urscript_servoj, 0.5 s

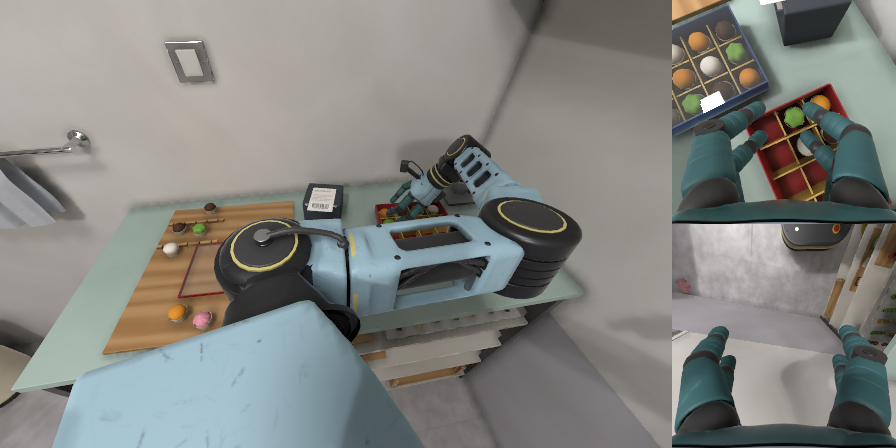R joints 112 47 -97 96 -74 98 140, 484 -205 243, 0 0 -100, 0 100 0, 112, tips 19 -66 131, 19 66 131, -19 66 131, -19 -66 131. L joints 90 -18 99 79 56 76 -4, 425 506 109, -40 35 -84, 64 77 1, 37, tips 19 27 131, 19 -27 131, -19 -27 131, -19 27 131. Torso joints 676. Base. Head 70 44. Camera 83 76 559, 25 67 -70, 94 -35 0
servoj([1.9493, 0.8134, -1.6869, 1.6764, -1.2961, 1.7026, 2.4376]) # right
rq_move(0) # right
set_thumb([0.019, -0.066, 0.131]) # right
set_index([0.019, 0.066, 0.131]) # right
set_middle([-0.019, 0.066, 0.131]) # right
set_ring([-0.019, -0.066, 0.131]) # right
servoj([1.5746, -0.3064, 1.7251, 1.3724, 0.9692, 1.3322, -0.0746]) # left
rq_move(170) # left
set_thumb([0.019, 0.027, 0.131]) # left
set_index([0.019, -0.027, 0.131]) # left
set_middle([-0.019, -0.027, 0.131]) # left
set_ring([-0.019, 0.027, 0.131]) # left
set_torso([0.676])
set_base([0.000, 0.000, 0.0000])
set_head([1.2146, 0.7711])

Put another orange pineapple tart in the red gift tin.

servoj([1.9504, 0.8127, -1.6860, 1.6752, -1.2953, 1.7037, 2.4374]) # right
servoj([1.6365, -0.2072, 1.7255, 1.8104, 1.0044, 1.6292, 0.3738]) # left
set_index([0.019, -0.026, 0.131]) # left
set_middle([-0.019, -0.028, 0.131]) # left
set_base([0.000, 0.000, -0.0003])
set_head([1.2122, 0.7714])
